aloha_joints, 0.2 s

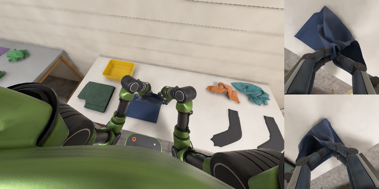R joints -17 -2 139 25 -97 156, 408 -65 997, 5 7 -100, -60 -80 -8, 0, tips 0 -14 143, 12 -1 144, -12 1 145. L joints -17 -2 139 25 -97 157, 407 63 998, 5 -8 -100, 60 -79 9, 0, tips 0 13 143, 12 -4 144, -12 -5 146. Torso joints 623. Base. Camera 96 15 1611, 47 11 -88, 22 -97 0
[-0.302, -0.035, 2.431, 0.431, -1.699, 2.739, 0.00, 0.000, 0.013, 0.143, 0.012, -0.004, 0.144, -0.012, -0.005, 0.146, -0.301, -0.034, 2.428, 0.428, -1.701, 2.729, 0.00, 0.000, -0.014, 0.143, 0.012, -0.001, 0.144, -0.012, 0.001, 0.145, 0.623, 0.000, 0.000, 0.000]

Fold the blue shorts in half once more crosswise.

[-0.311, -0.147, 2.462, 0.447, -1.614, 2.695, 0.00, 0.000, 0.001, 0.138, 0.012, 0.003, 0.141, -0.012, 0.005, 0.141, -0.315, -0.146, 2.462, 0.438, -1.614, 2.685, 0.00, 0.000, -0.003, 0.139, 0.012, -0.009, 0.141, -0.012, -0.007, 0.141, 0.623, 0.000, 0.000, 0.000]
